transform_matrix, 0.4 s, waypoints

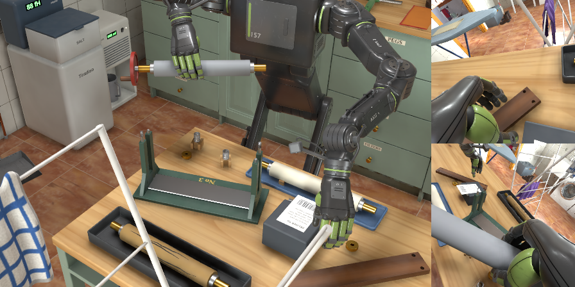R 386 -101 278, -11 22 -97, 89 45 0, 30, tips 15 25 124, 21 70 125, 4 68 125, -12 67 121, -27 72 109. L 691 363 120, 7 -15 -99, -89 -46 1, 51, tips 15 -14 125, 21 -80 126, 4 -80 125, -13 -80 122, -28 -82 109. Base. Camera 1579 539 1011, -72 -36 -59, -44 90 0
right matrix: -0.436 0.893 -0.114 0.386 0.866 0.450 0.219 -0.101 0.247 -0.003 -0.969 0.278; gripper: 0.030; thumb: 0.015 0.025 0.124; index: 0.021 0.070 0.125; middle: 0.004 0.068 0.125; ring: -0.012 0.067 0.121; little: -0.027 0.072 0.109
left matrix: 0.456 -0.887 0.069 0.691 -0.874 -0.461 -0.153 0.363 0.168 0.009 -0.986 0.120; gripper: 0.051; thumb: 0.015 -0.014 0.125; index: 0.021 -0.080 0.126; middle: 0.004 -0.080 0.125; ring: -0.013 -0.080 0.122; little: -0.028 -0.082 0.109
base: 0.000 0.000 0.000

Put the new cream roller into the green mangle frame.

right matrix: -0.436 0.893 -0.111 0.386 0.866 0.450 0.218 -0.103 0.245 -0.001 -0.970 0.281; gripper: 0.015; thumb: 0.016 0.056 0.113; index: 0.020 0.050 0.118; middle: 0.004 0.061 0.123; ring: -0.012 0.062 0.120; little: -0.027 0.070 0.109
left matrix: 0.138 -0.990 0.024 0.548 -0.970 -0.140 -0.201 0.314 0.203 0.004 -0.979 0.114; gripper: 0.056; thumb: 0.015 -0.011 0.125; index: 0.021 -0.083 0.126; middle: 0.004 -0.083 0.125; ring: -0.013 -0.083 0.122; little: -0.028 -0.085 0.109
